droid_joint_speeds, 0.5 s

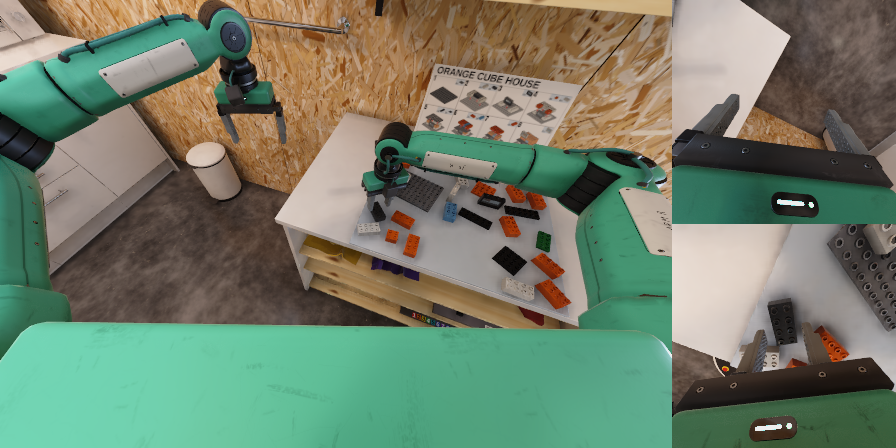R joints 80 35 -90 104 -100 87 51, 558 -121 57, 0 0 -100, 31 -95 0, 45. L joints 96 39 -86 94 95 -98 55, 620 200 235, 0 0 -100, 0 100 0, 110. Torso joints 554. Base. Camera 128 1 574, 57 1 -82, 1 -100 0

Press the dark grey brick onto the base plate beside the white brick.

[-0.07, -0.01, -0.03, -0.04, -0.07, -0.06, -0.01, 0.59, 0.00, 0.00, 0.00, 0.00, 0.00, 0.00, 0.00, 0.00, 0.000, 0.000, 0.000, 0.000]
